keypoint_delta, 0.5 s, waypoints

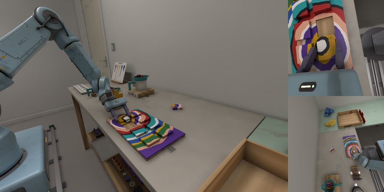R -138 272 522, 44 67 -59, -80 0 -60, 53. Camera 302, -2 32 95, 100 6 0

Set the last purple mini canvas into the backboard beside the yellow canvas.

R525470505511498522523498507
